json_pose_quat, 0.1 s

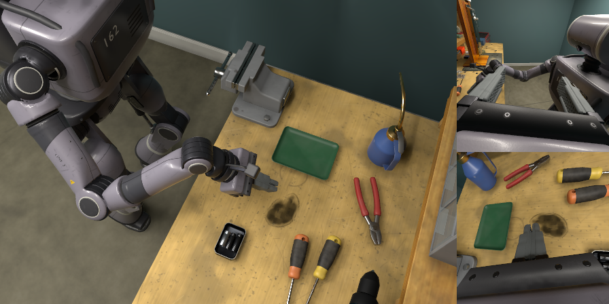R 613 -192 983, 70 28 -66, 22 -96 -17, 2. L 375 151 1290, -29 -96 -7, -95 29 -6, 94. Camera 690 -606 1901, -19 44 -88, 92 40 0
{"right": {"position": [0.613, -0.192, 0.983], "rotation": [0.124, -0.908, -0.066, -0.395], "gripper": 0.002}, "left": {"position": [0.375, 0.151, 1.290], "rotation": [0.534, 0.417, -0.600, 0.424], "gripper": 0.094}}

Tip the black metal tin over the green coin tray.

{"right": {"position": [0.598, -0.218, 0.983], "rotation": [0.079, -0.908, -0.041, -0.408], "gripper": 0.042}}
